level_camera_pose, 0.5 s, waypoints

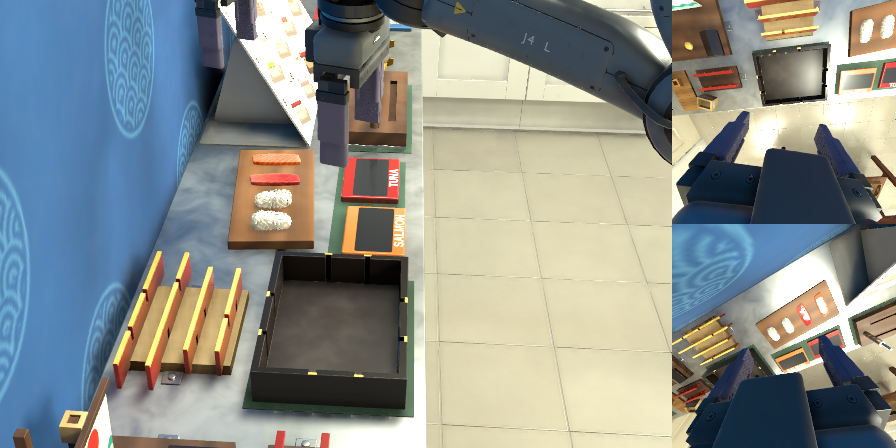R -147 515 1222, 0 100 0, 35 0 94, 94. L 17 469 880, 0 100 0, 35 0 94, 94. Base. Camera 784, 0 56 83, 100 0 0
R463629556500600500535500594094 L504617470500600500535500594094 B500500500

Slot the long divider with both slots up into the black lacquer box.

B512517466
